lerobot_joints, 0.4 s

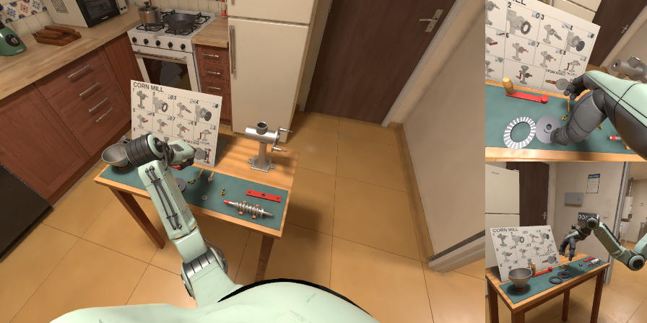R joints -64 28 106 -27 -105 59, 411 519 123, -3 27 -96, 100 -6 -5, 88, tips 19 3 149, 31 110 150, 8 110 150, -13 49 80. Torso joints 585. Base. Head 31 49. Camera 97 41 739, 56 34 -75, 52 -85 0
{"j1.pos": -64.3, "j2.pos": 27.9, "j3.pos": 106.4, "j4.pos": -27.1, "j5.pos": -105.4, "j6.pos": 59.2, "grip.pos": 76, "thumb_x.pos": 19.4, "thumb_y.pos": 2.8, "thumb_z.pos": 148.5, "index_x.pos": 30.6, "index_y.pos": 109.7, "index_z.pos": 149.6, "middle_x.pos": 7.8, "middle_y.pos": 109.9, "middle_z.pos": 149.9, "ring_x.pos": -13.3, "ring_y.pos": 48.7, "ring_z.pos": 79.6, "t1.pos": 585.3, "forward.pos": 0.0, "left.pos": 0.0, "turn_left.pos": 0.0, "pan.pos": 31.5, "tilt.pos": 48.8}

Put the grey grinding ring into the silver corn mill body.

{"j1.pos": -73.3, "j2.pos": 36.5, "j3.pos": 86.3, "j4.pos": -34.7, "j5.pos": -103.8, "j6.pos": 57.7, "grip.pos": 76, "thumb_x.pos": 19.4, "thumb_y.pos": 2.9, "thumb_z.pos": 148.5, "index_x.pos": 30.3, "index_y.pos": 109.4, "index_z.pos": 150.5, "middle_x.pos": 7.8, "middle_y.pos": 109.9, "middle_z.pos": 149.8, "ring_x.pos": -13.4, "ring_y.pos": 49.0, "ring_z.pos": 79.0, "t1.pos": 585.2, "forward.pos": 0.0, "left.pos": 0.0, "turn_left.pos": 0.0, "pan.pos": 31.3, "tilt.pos": 48.8}
